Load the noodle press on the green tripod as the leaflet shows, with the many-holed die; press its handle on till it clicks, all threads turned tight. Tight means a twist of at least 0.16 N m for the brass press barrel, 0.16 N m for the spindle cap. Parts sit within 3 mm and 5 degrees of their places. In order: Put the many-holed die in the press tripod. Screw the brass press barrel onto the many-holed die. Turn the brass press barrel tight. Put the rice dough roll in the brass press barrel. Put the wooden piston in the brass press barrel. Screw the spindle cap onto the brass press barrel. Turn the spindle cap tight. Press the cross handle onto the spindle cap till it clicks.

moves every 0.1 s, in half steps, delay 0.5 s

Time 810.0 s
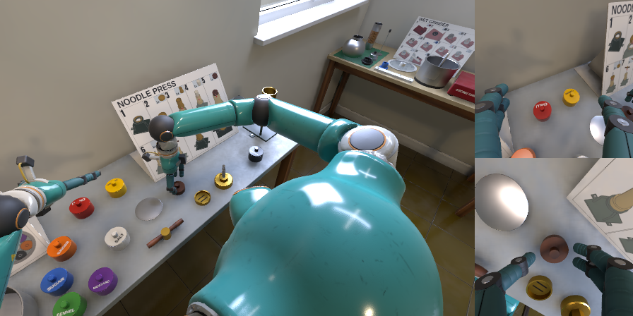C547 R455660370500600500502500600055t500464646i512536647m488535647e524605398 L396623340477560577596500529126t500575645i512426647m488426647e417617227

R500512500
R500512500
R500512500
R500510500
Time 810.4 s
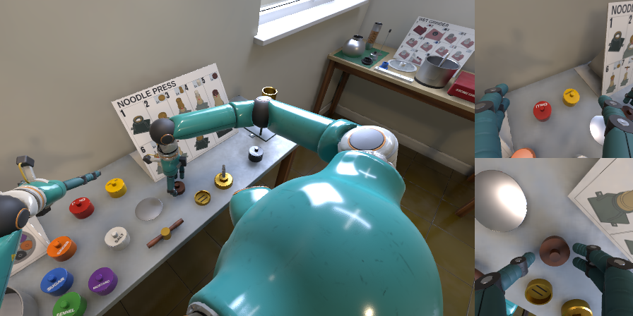C547 R455663370500600500502500600055t500464646i512535647m488535647e524606397 L396623340477560577596500529126t500575645i512426647m488426647e417617227

R500510500
R500512500
R500512500
R500500500
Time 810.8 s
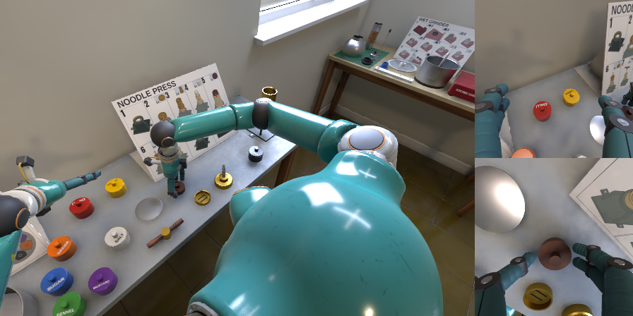C547 R455665370500600500502500600055t500464646i512535647m488535647e524607397 L396623340477560577596500529126t500575645i512426647m488426647e417617227

hold
hold
Ri500501500
hold
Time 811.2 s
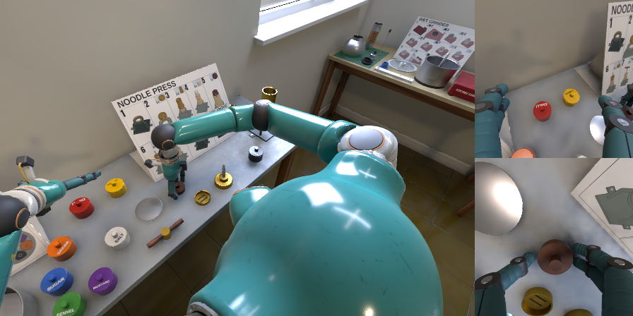C547 R455667370500600500502500600055t500464646i512535647m488535647e525608397 L396623340477560577596500529126t500575645i512426647m488426647e417617227

hold
R500496500500502500500t500503500i500497500m500498500
R500492500500504500500t500511500i500489500m500489500
R500492500t500505499i500496499m500496499
R500496500500498500500t500512497i500491498m500490498
